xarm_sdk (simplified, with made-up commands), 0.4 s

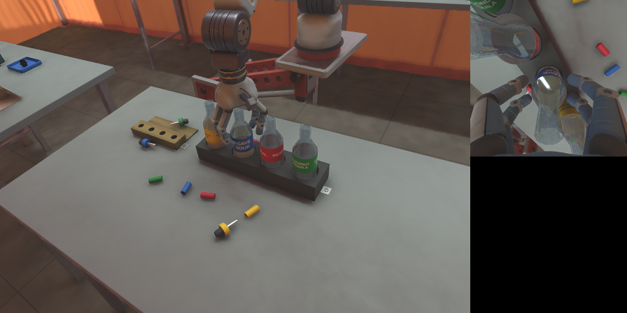R 395 -585 104, 1 -1 -100, -41 -91 0, 60, tips 18 -39 146, 18 38 146, -18 38 146, -18 -38 146. Base. Camera 826 -1050 582, -53 53 -66, 77 62 -13
arm.set_servo_cartesian([394.6, -585.2, 103.7, 179.9, -0.5, -24.5])
arm.set_gripper_position(408)
arm.move_thumb(18.5, -38.5, 145.6)
arm.move_index(18.4, 37.9, 146.1)
arm.move_middle(-18.4, 37.8, 146.1)
arm.move_ring(-18.4, -37.8, 145.9)
base.move(0.0, 0.0, 0.0)

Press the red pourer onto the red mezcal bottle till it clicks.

arm.set_servo_cartesian([394.6, -585.2, 110.8, 179.9, -0.5, -24.5])
arm.set_gripper_position(419)
arm.move_thumb(18.7, -39.1, 146.7)
arm.move_index(18.4, 39.7, 147.1)
arm.move_middle(-18.4, 39.7, 147.1)
arm.move_ring(-18.4, -39.8, 147.0)
base.move(0.0, 0.1, 0.0)
